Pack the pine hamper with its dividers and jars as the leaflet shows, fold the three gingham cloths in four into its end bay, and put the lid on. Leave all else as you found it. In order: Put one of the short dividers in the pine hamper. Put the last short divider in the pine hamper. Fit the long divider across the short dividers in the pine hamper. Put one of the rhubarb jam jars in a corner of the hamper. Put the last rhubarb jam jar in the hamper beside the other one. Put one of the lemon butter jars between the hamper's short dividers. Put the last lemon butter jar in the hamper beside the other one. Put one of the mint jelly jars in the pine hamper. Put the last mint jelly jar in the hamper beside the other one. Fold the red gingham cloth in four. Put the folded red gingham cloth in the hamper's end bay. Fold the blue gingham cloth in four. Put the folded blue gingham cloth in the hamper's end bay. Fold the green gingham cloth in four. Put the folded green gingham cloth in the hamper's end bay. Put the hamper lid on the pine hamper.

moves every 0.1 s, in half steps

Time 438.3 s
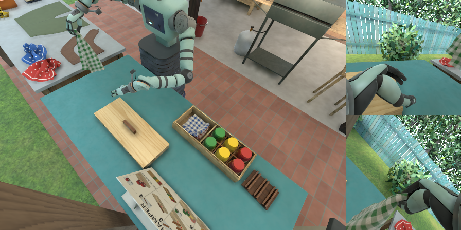C557 R380626454483597482434475429000t512539602i518547604m503547604e372606546 L425689416442562553568500574040t513487605i518435605m504435605e531678442

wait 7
R500496502500498500500 L501496504
R500496502500494500500 L501494504500500502500
R501496504500492500500 L501494506
R501498504500490500500 L499492508503500504500
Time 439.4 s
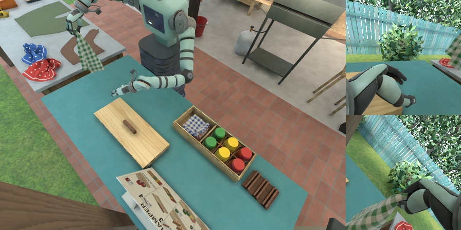C557 R380626454483597482437475426000t512539602i518547604m503547604e372607546 L425689416442561553568500574040t513487605i518435605m504435605e532678443

R501498504500486500500 L497490508505500503500
R500496502500482500500 L497490508505500503500
R500496502500478500500 L497488510505500505500
R501498504502476500500 L498486512507500507500
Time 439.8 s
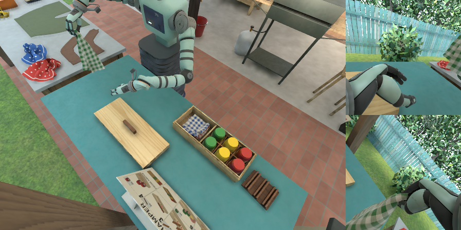C557 R380626454486597480447476419000t512539602i518547604m503547604e370609548 L424687418440558555568500574040t513487605i518435605m504435605e532679443

R501496504502474500500 L498484514507500509500
R501498504502472500500 L496484515507500509500
R501496504500470500500 L496484515507500507500
R498498502500470500500 L496484515507500507500
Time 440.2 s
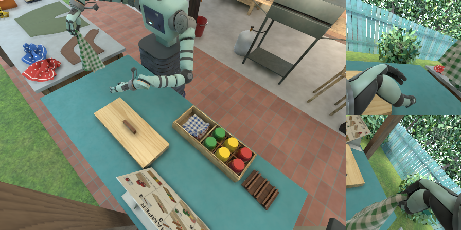C557 R380626454490597479466477409000t512539602i518547604m503547604e369613551 L423684421437551558568500574040t513487605i518435605m504435605e532680444

R498498502502470500500 L496484515507500509500
R500496502502470500500 L496484513507500509500
R500496502500472500500 L498484512507500509500
R501498504502472500500m500499500 L498486514507500509500
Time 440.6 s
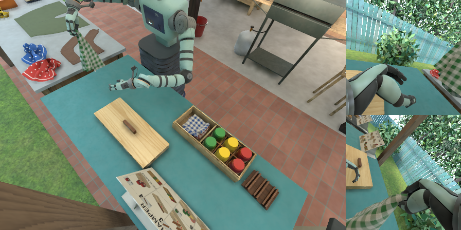C557 R380626454494597478487478403000t511539602i518547604m503547604e368616553 L422681423433543561568500574040t513487605i518435605m504435605e532682446

R501496504502470500500 L496486515507500507500
R500498502502470500500 L496484515507500507500
R500498502502470500500 L496484515507500509500
R500496502502470500500 L494486515507500509500t500497500i500503500m500503500
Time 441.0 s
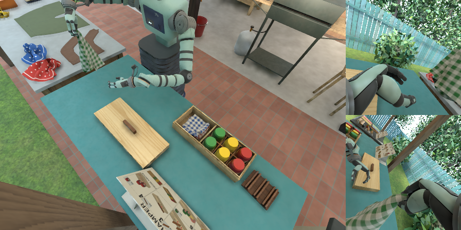C557 R380626454499598480509480403000t511539602i518546604m503546604e368619552 L421678426431535563568500574040t513487605i518435605m504435605e531683448

R502496502500472500500 L494488515507500507500i500502500m500501500
R500498502500472500500 L494488515507500507500t500493499i500504500m500502500
R500498502502470500500 L494488515507500509500t500499500i500501500m500501500
R500498502502470500500 L494488517507500507500t500496500i500503500m500502500
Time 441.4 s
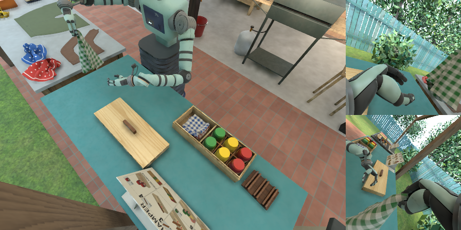C557 R380626454503598480528480406000t511539602i518546604m503546604e369621549 L420676429429529565568500574033t513482604i518438605m504437605e530685450

R500496502502472502500 L494488517507500507500t500501500i500501500
R502496502502472502500 L492488517505500507500t500497500i500503500
R502496502502470500500 L492490515505500507500t500501500i500499500m500501500
R502498502502470500500 L492490515507500507500i500499500
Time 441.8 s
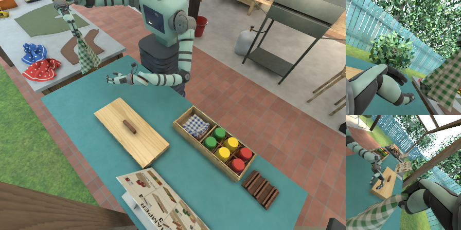C557 R380626454507598483549482415000t511539602i518546604m503546604e371620544 L418674432428522566568500574030t513481605i518440605m504438605e529687452

R500498502502472502500 L492490517507500507500i500499500
R500496502502472502500 L492490517507500507500
R500496502502472500500 L492490517507500507500
R502496502500472500500 L492490517505500507500
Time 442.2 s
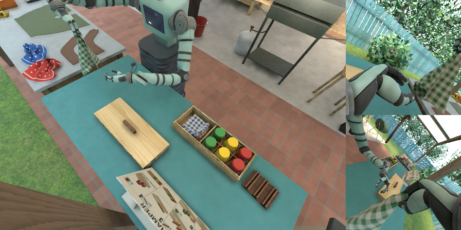C557 R380626454511599487568483429000t511539602i518546604m503546604e375618537 L415672435427513567567500574031t513482605i518439605m504439605e527689454

R502498502500470502500 L492490517505500507500
R503498504502470502500 L492490517507500507500
R502496502502474502500 L492490515507500507500
R500496502502476502500 L494490515505500505500
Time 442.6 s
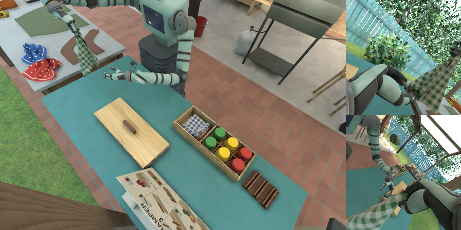C557 R380626454513599490582484446000t511539602i518546604m503546604e381614530 L413671439426506567567500574031t513482605i518439605m504439605e525691457

R503498504502478502500 L496492513505500505500
R507498505502482502500 L495492511505500505500
R505498505502490502500 L495492511503500504500
R505498507 L497494508503500504500
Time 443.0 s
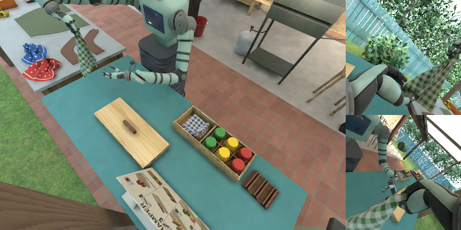C557 R380626454514599494589484457000t511539602i518546604m503546604e392606521 L412669441426502567567500574031t513482605i518439605m504439605e524692459

R505498509500498502500 L499496506
L499496506
R503500508500498500500
hold
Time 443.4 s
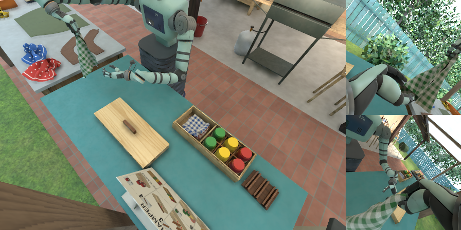C557 R380627454514599494590485458000t511539602i518546604m503546604e393605521 L412669441426500567567500574031t513482605i518439605m504439605e524692459

hold
L500496502
hold
hold
hold
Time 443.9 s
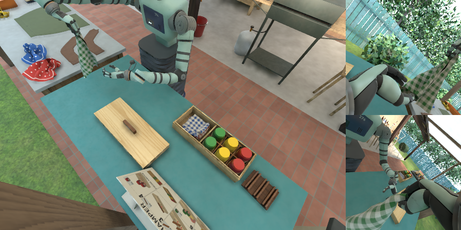C557 R380626454514599494590485458000t511539602i518546604m503546604e393605521 L411669441426500567567500574031t513482605i518439605m504439605e523692459

hold
hold
R505498507e492508503
hold
hold
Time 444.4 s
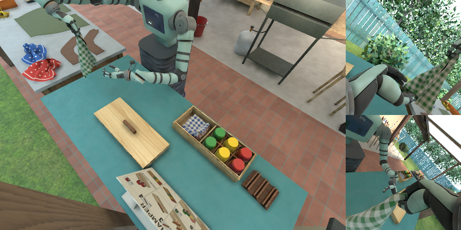C557 R380626454514599494590485458000t511539602i518547604m503546604e392606521 L412669441426500567567500574031t513482605i518439605m504439605e523693459

hold
R505498507
hold
hold
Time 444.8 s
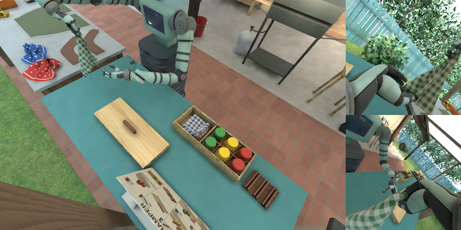C557 R380626454514599494590485458000t511539602i518547604m503546604e392606521 L412669441426500567567500574031t513482605i518439605m504439605e523693459

hold
hold
hold
hold
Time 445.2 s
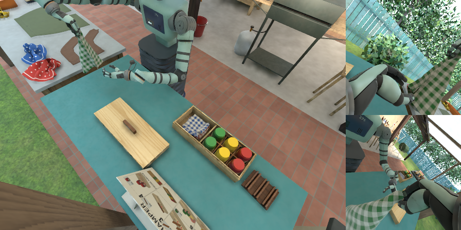C557 R380626454514599494590485458000t511539602i518547604m503546604e392606521 L412669441426500567567500574031t513482605i518439605m504439605e523693459

hold
hold
hold
hold
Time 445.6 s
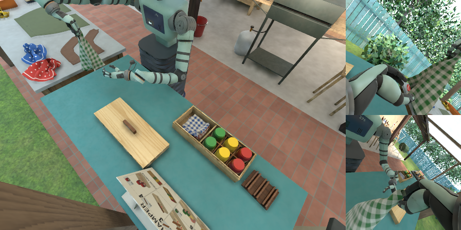C557 R380626454514599494590485458000t511539602i518547604m503546604e392606521 L412669441426500567567500574031t513482605i518439605m504439605e523693459

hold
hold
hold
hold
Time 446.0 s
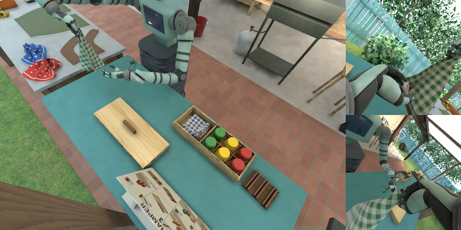C557 R380626454514599494590485458000t511539602i518547604m503546604e392606521 L412669441426500567567500574031t513482605i518439605m504439605e523693459

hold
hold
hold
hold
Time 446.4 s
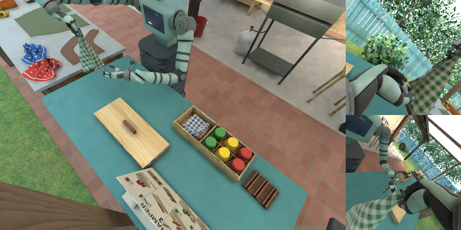C557 R380626454514599494590485458000t511539602i518547604m503546604e392606521 L412669441426500567567500574031t513482605i518439605m504439605e523693459

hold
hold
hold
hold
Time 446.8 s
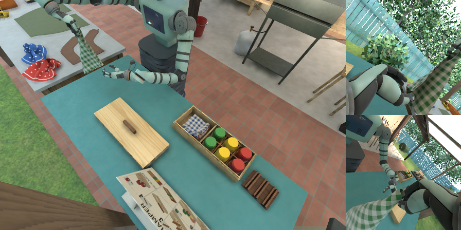C557 R380626454514599494590485458000t511539602i518547604m503546604e392606521 L412669441426500567567500574031t513482605i518439605m504439605e523693459

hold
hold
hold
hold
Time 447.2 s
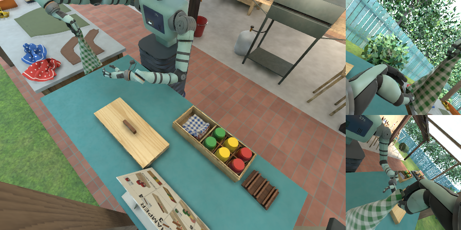C557 R380626454514599494590485458000t511539602i518547604m503546604e392606521 L412669441426500567567500574031t513482605i518439605m504439605e523693459

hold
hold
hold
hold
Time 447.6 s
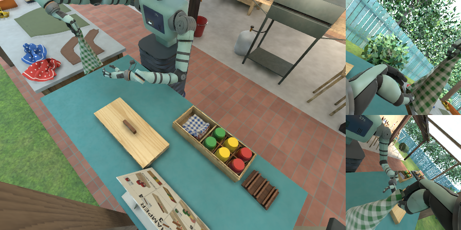C557 R380626454514599494590485458000t511539602i518547604m503546604e392606521 L412669441426500567567500574031t513482605i518439605m504439605e523693459

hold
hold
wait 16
L501494504500498498500t500502500i500498500m500498500
L501492504497496494500
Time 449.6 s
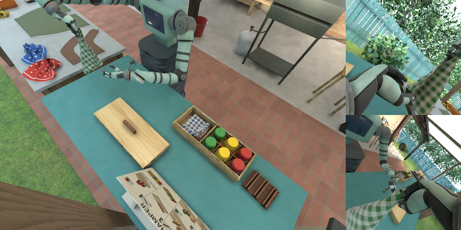C557 R380626454514599494590485458000t511539602i518547604m503546604e392606521 L411669441426501567567500574032t513483605i518439605m504438605e524692459

L501488506495492491500
L499484508492490487500
L499480508490488483500
L499478508487484482500
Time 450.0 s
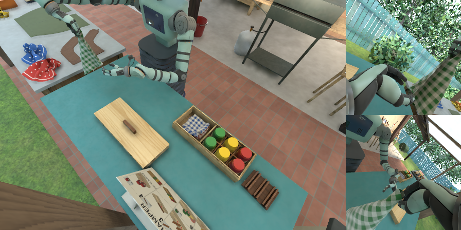C557 R380626454514599494590485458000t511539602i518547604m503546604e392606521 L411667442422512561561498579035t513484605i518437605m504437605e524692458

L497478508487482480500
L497478510489482479500
L497480510489484479500
L497480508489484479500
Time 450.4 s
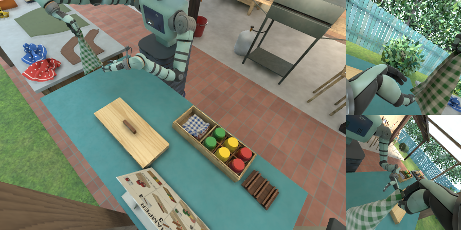C557 R380626454514599494590485458000t511539602i518547604m503546604e392606521 L410664443418529549550496587035t513484605i518437605m504437605e518692459

L497478510489484479500
L497478510489484479500
L495478511487484480500
L495480509487484480500
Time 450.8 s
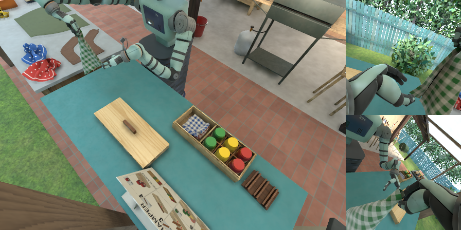C557 R380626454514599494590485458000t511539602i518547604m503546604e392606521 L409660444418545535538497592035t513484605i518437605m504437605e510689458

L497482508489484481500
L499482508492486485500
L499486506494492489500
L499490504495496493500
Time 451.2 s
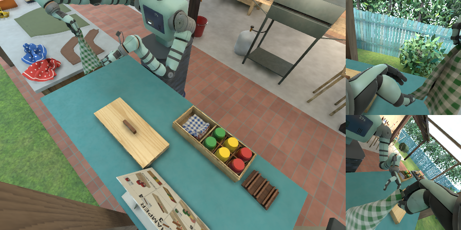C557 R380626454514599494590485458000t511539602i518547604m503546604e392606521 L409658445421556525529499596035t513484605i518437605m504437605e502687458

L500494502497498496500
hold
hold
L500500502500502500500t500497500i500503500m500502500
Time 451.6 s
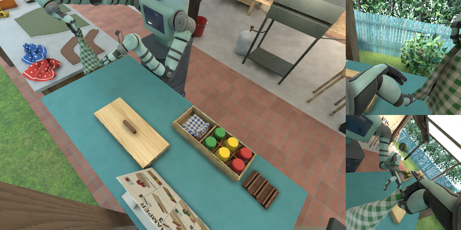C557 R380626454514599494590485458000t511539602i518547604m503546604e392606521 L409657445422558523528500596035t513484605i518437605m504437605e501686458

L496502503500504500500t500496500i500502500m500501500
L492506501500510500500t501492499i500505500m500502500
L490508501500514500500t500499500i500501500m499500500
L488510500500516502500t500496499i500504499m500502500
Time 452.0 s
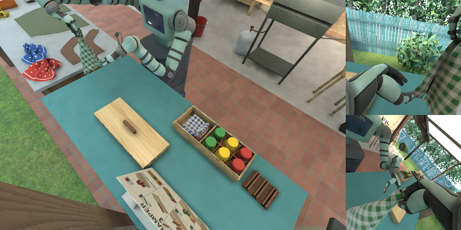C557 R380626454514599494590485458000t511539602i518547604m503546604e392606521 L406659445424558529535500594027t513479604i518441605m503439605e502686456

L486512500500520502500t500502500i500499500
L486514500500520500500i500499500
L486514500502516500500
L484512504500512502500
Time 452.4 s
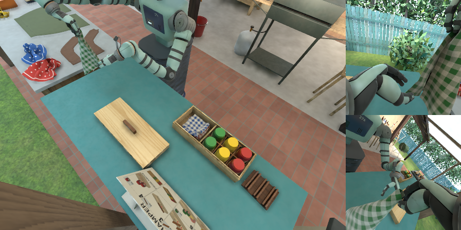C557 R380626454514599494590485458000t511539602i518547604m503546604e392606521 L403663445428558539547499588027t513480604i518440605m504440605e504684453

L485510506500508502500
L487510510500504500500
L487510512
L487508510
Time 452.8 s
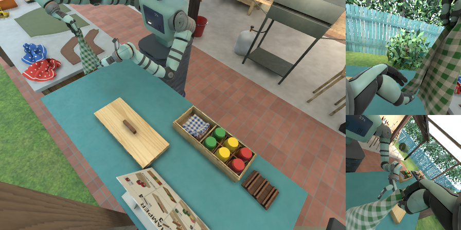C557 R380626454514599494590485458000t511539602i518547604m503546604e392606521 L400666447429557541550499587028t513480604i518440605m504440605e503685454

L489506508
L493504507
L497502506
hold
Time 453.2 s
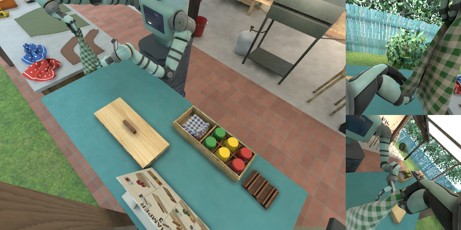C557 R380626454514599494590485458000t511539602i518547604m503546604e392606521 L398667448429557541550499587028t513480604i518440605m504440605e502685455

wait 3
Lt500498500i500502500m500502500
Li500501500m500501500
Lt500494499i500504499m500502499
Lt500501500i500500501m500499500
Lt500497500i500503500m500501500
Lt500501501i500500501m500501501
Lt500498500i500502499m500501500
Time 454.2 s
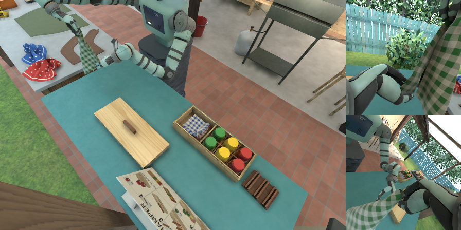C557 R380626454514599494590485458000t511539602i518547604m503546604e392606521 L398667448429557541550499587022t513477604i518443606m504442605e502685456

Lt500494499i500505499m500502500
Lt500498500i500503500m500504500
Lt500498500i500502500m500501500
Lt500501500m500501500
Lt500499500i500501500m500501500
Lt500495499i500504499m500503499
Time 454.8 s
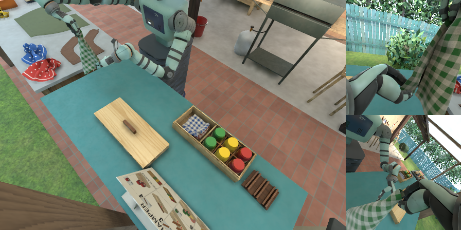C557 R380626454514599494590485458000t511539602i518547604m503546604e392606521 L398667448429557541550499587016t513474604i518447605m504445605e502685456

Lt500498500i500502500m500504500
Lm500501500
Lt500496499i500503499m500501500
Lt500502500i500499500m500499500
Lt500498500i500501500m500501500
Lt500495498i500503499m500503499
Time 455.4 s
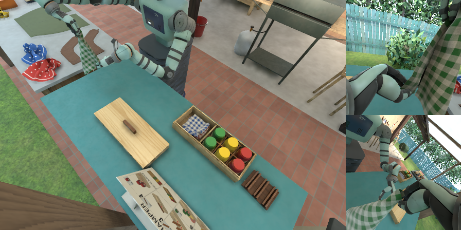C557 R380626454514599494590485458000t511539602i518547604m503546604e392606521 L398667448429557541550499587010t513471603i518450605m504447605e502685456

Lt501491497i500506498m500504499
Lt500503501i500498501m500499501
Lt500502501i500499501m500499500
Lt500497500i500502500m500501500
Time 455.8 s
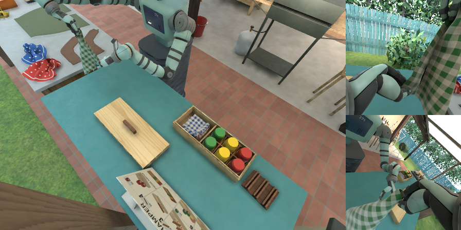C557 R380626454514599494590485458000t511539602i518547604m503546604e392606521 L398667448429557541550499587006t513469603i518451605m504449605e502685456

Lt501492498i500506498m500503499
Lt499503502i500499501m500501501
Lt499505502m500499501
Lt500499500i500501500m500501500
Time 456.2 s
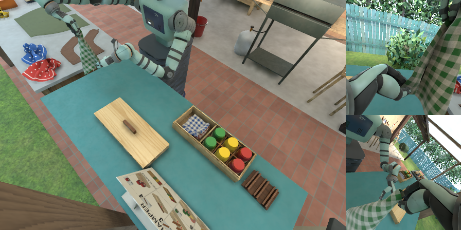C557 R380626454514599494590485458000t511539602i518547604m503546604e392606521 L398667448429557541550499587005t513468604i518452605m504450605e502685456

Lt501491497i499507498m500503499
Lt501492497i500506498
Lt499499501i500502501m500504501
Lt499505502i500498501
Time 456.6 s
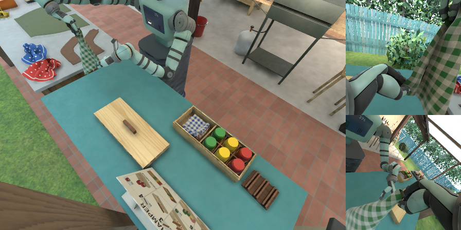C557 R380626454514599494590485458000t511539602i518547604m503546604e392606521 L398667448429557541550499587000t513465603i518455605m504453604e502685456

Lm500504500
Lm500506500
hold
Lm500505500
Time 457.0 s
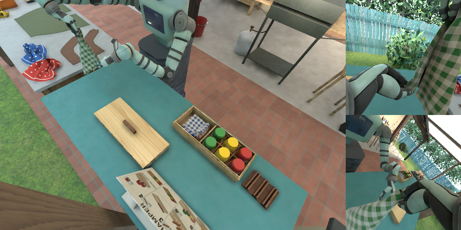C557 R380626454514599494590485458000t511539602i518547604m503546604e392606521 L398667448429557541550499587001t512469605i517453605m504459606e502685456

Lt501494498i500504499m500500499
Lt501489497i500507498m500501498
Lt502485495i500509497m500502497
hold
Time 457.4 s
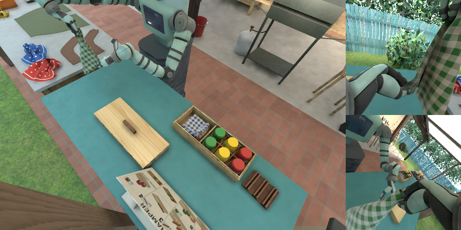C557 R380626454514599494590485458000t511539602i518547604m503546604e392606521 L398667448429557541550499587000t513466604i518456605m503459605e502685456

hold
Lt501489496
hold
hold
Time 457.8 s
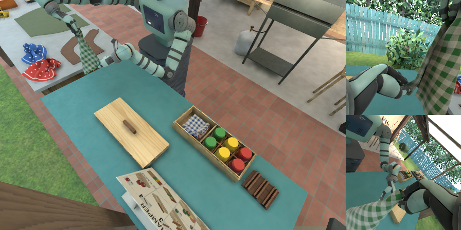C557 R380626454514599494590485458000t511539602i518547604m503546604e392606521 L398667448429557541550499587000t513465604i518456605m503460604e502685456

hold
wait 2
R505500505500502500500 L502494500
R503500506500504500500 L504490497498502500500
R503502508500508500500 L507486495498504498500
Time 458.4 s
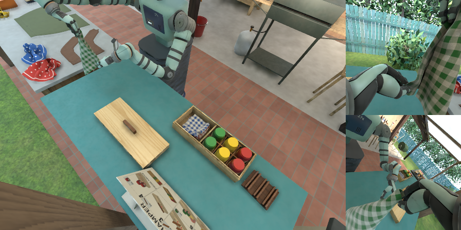C557 R380627454513599494589485456000t511539602i518547604m503546604e390607522 L398666447430558542551500586000t513465604i518456605m503460604e502685455

R503506510502514500500 L511482492495504497500
R502508512502518500500e464544529 L515476490494504497500
R502510512502522500500e469546526 L518470487493504495500
R502510512502526500500e470542528 L520468483493506495500
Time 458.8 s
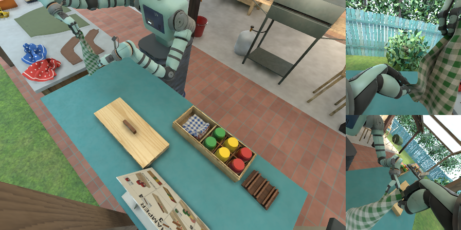C557 R380629456512599494581487443000t511539602i518547604m503546604e381617529 L402662445433562541554502584000t513465604i518456605m503460604e503681451

R504512512502526500500 L522466483493508495500
R502514512504526499500 L522464483493508493500
R499514510504528499500 L522464481491506493500
R501516510506528497500 L520464483491506493500
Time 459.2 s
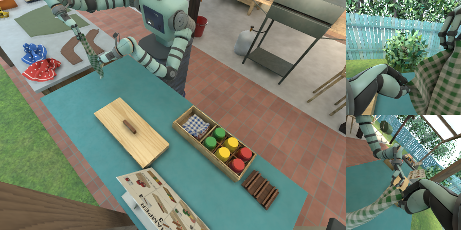C557 R380633458511599495567489427000t512539602i518547604m503546604e375624537 L406655440438568540558504581000t513465604i518455605m503460604e504675444

R503516510506528497500 L516462486491506493500
R503518508505528495500 L515462488491506493500
R503520506505526495500 L513464490489506491500
R505522505505526493500 L511464492489506491500
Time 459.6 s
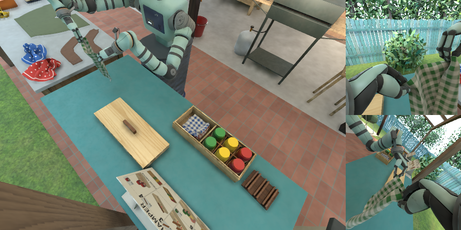C557 R380638459513599497550491414000t512539602i518547604m503546604e372628543 L409648437445574538562507578000t513465604i518455605m503460604e504668439

R507522505505526493500 L509462495488506489500
R507524505507526493500 L509462495486506490500
R506524503507528491500 L507462495486504490500
R508522501507528491500 L506464499486504490500
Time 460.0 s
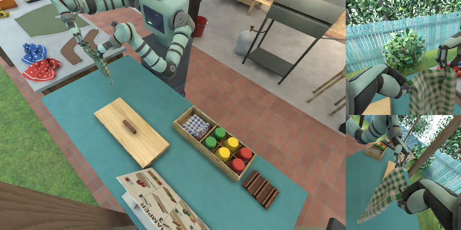C557 R381644459518598498530493405000t512539602i518547604m503546604e370632547 L411640436452582532566509575000t513465604i518455605m503460604e503659434

R510522501505526491500 L504464501486502490500
R510522501505526489500 L502464502486500488500
R512518498504528487500 L499466504484500488500
R514518498504528485500 L495466509484500486500
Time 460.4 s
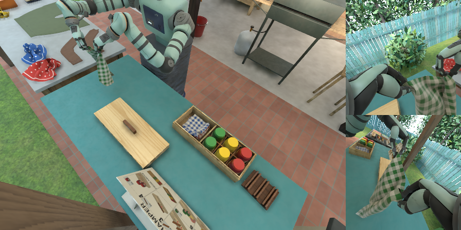C557 R384649459526596498509495401000t512539602i518547604m503546604e369635550 L411634436460589523567511573000t513465604i518455605m503460604e499649431

R514518496502528484500 L493466511484498486500e470456500
R513516494502528484500 L493468511482498486500e468458504
R514516496502526486500 L494470513482498486500
R514514496502524486500 L493472511484498488500
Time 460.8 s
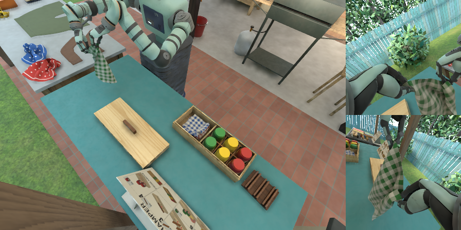C557 R387653457537593493488497401000t512539602i518547604m503546604e368638552 L409628437470595510567513573000t513465604i519455605m503460604e493638431

R512514498502522486500 L495476509486498490500
R508510499500520488500t501498501i500501500m500504501 L497480506491498493500
R506506501499516490500t501485502i500511501m500511501 L497484506493500495500
R505504503499512492500t501476502i500517501m500518501 L499490506495500497500
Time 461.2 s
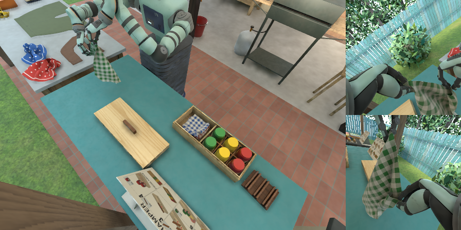C557 R388655457544589488475499403009t513531603i518553605m503553605e368640554 L408624438475597504567514573000t513465604i519455605m503460604e490632432

R503504504499508494500t500478502i500515501m500515501 L503494504
R503502504499506494500m500509500
R501500504499508494500t500494500
R499500506497508492500 L502496502
